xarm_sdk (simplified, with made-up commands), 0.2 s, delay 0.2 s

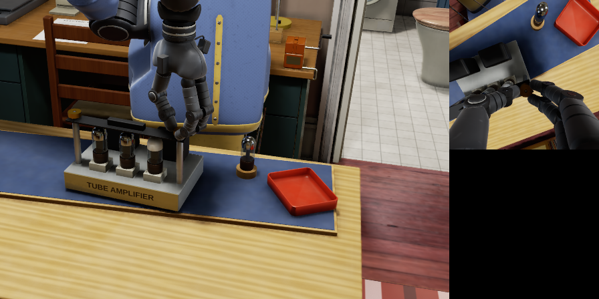R 679 -24 191, 0 1 -100, 64 77 0, 16, tips 0 -20 176, 15 20 178, -15 18 177. Camera 1725 33 725, -87 3 -49, 1 100 5
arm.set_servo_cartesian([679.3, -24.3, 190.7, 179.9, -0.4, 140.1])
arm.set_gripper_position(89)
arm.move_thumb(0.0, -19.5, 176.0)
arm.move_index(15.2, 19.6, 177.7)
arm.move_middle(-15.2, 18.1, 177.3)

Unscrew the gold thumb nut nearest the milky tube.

arm.set_servo_cartesian([681.2, -24.7, 190.8, 179.6, -0.1, 183.4])
arm.set_gripper_position(5)
arm.move_thumb(0.0, -7.5, 171.7)
arm.move_index(15.2, 9.1, 174.2)
arm.move_middle(-15.2, 10.3, 174.4)
